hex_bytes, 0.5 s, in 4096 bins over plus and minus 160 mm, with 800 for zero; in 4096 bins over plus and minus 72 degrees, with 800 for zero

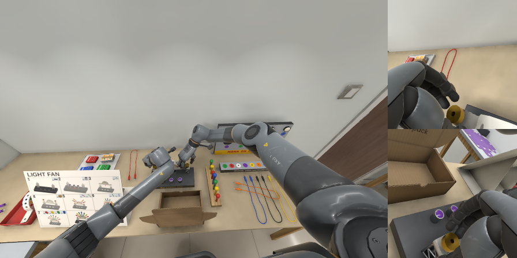R -37 670 430, 1 100 0, -80 0 -60, 36, tips 16 20 123, 26 73 124, 6 71 125, -13 40 66. L -229 669 421, -1 100 -1, 82 0 -58, 36, tips 17 -21 123, 26 -73 124, 6 -73 124, -13 -40 66. Base. Camera 782, 0 67 74, 100 0 0

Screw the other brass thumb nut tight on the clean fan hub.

7FE8027FB800800800D2380086D8017F77A680280074D7F58008008008007FA7FE800800800C9B7FF7CF7FE7FB84D8028008408028008008007FF800802
